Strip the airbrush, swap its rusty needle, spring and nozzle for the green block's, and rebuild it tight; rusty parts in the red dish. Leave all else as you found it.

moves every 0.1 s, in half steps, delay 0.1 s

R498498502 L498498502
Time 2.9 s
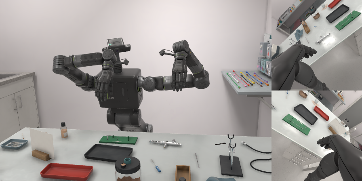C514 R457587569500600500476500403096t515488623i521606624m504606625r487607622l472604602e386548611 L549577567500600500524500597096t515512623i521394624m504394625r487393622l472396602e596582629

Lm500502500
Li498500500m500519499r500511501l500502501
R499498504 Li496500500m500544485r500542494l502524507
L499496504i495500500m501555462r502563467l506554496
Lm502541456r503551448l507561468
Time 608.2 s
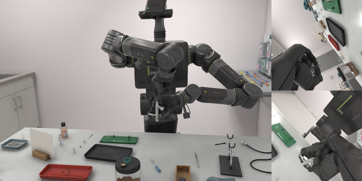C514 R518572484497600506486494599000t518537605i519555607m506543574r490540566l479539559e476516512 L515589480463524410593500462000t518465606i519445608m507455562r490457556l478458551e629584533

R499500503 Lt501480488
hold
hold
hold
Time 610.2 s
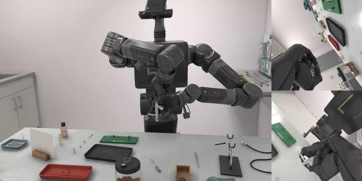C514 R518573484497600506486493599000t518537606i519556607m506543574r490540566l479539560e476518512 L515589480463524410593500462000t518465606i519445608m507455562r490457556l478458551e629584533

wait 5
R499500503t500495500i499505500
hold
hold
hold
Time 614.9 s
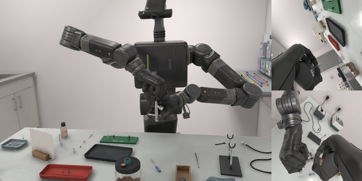C514 R516572482505600496595494469000t517539607i519551608m507543568r491541560l478540555e428509530 L515589480463524410593500462000t518465606i519445608m507455562r490457556l478458551e629584533

R502498504499556498500
R501498502499538498500
R500500500502530499500
R498500501500528500500e578434527
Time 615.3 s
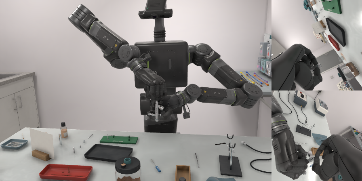C514 R516572482504600494578493438000t517539607i519551608m507543568r491541560l478540555e439488538 L515589481463524410593500462000t518465606i519445608m507455562r490457556l478458551e629584533

R497498503500528500500e561452523
R500498504500532500500e540472515
R499498503500536500500e517490503
R498498501499536498500
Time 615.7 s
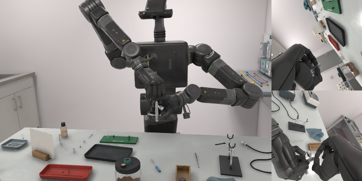C514 R516572482503600494563494422000t517539607i519551608m507543568r491541560l478540555e450478542 L515589481463524410593500462000t518465606i519445608m507455562r490457556l478458551e629584533

R498498501499538498500e483518486
R498500501499550498500e478530475
R499498503499562498500e489536465
R499498503499570498500e504534461
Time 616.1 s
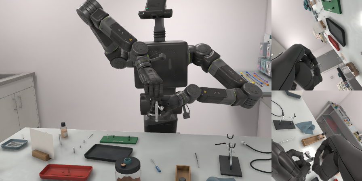C514 R516572482502600493535493407000t517539607i519551608m507543568r491541560l478540555e448481540 L515589480463524410593500462000t518465606i519445608m507455562r490457556l478458551e629584533

R500498504500574500500e526528460
R501498506500574500500
R502498505500572500500
R502498505500562500500e549516472
